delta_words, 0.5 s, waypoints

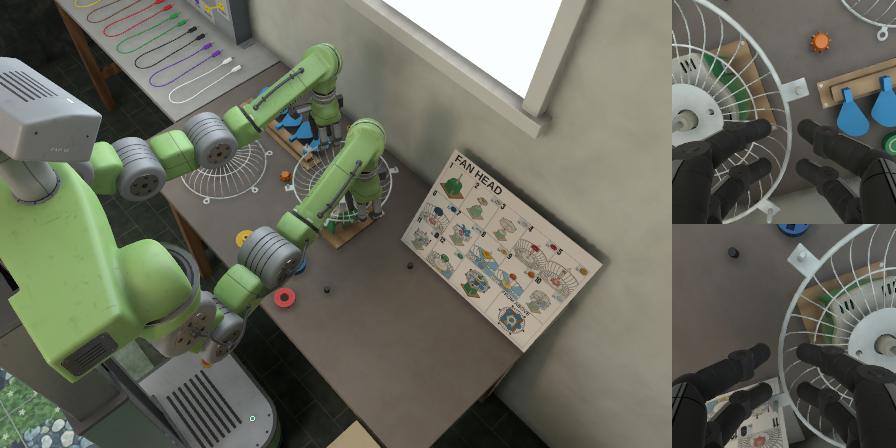R 62 1162 776, 0 100 -1, -38 1 93, 20, tips 19 -18 146, 18 18 146, -18 18 147, -18 -18 147. L -28 1162 999, 1 100 -3, -37 3 93, 20, tips 19 18 147, 18 -18 146, -18 -18 147, -18 18 147. Base. Camera 1350, 0 84 54, 100 0 0

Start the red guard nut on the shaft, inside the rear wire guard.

R left 8 up 28 near 27 ccw 10 open 34t500483500i500517500m500517500r500483500 L left 46 up 33 away 10 open 1i500500500m500500500r500500499 B500500500
